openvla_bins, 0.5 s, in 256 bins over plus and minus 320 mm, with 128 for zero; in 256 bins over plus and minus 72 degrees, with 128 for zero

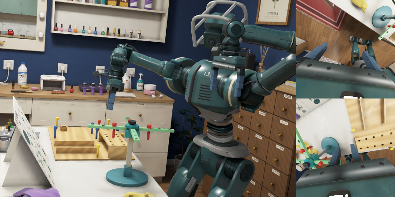R -167 37 1732, -17 99 -4, -24 0 97, 31. L 265 -29 1368, -10 98 18, -54 -20 82, 110. Base. Camera 603, 10 -98 -17

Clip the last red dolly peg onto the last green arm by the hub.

116 127 183 139 198 125 72 128 128 128 128 128 128 255 128 128 128
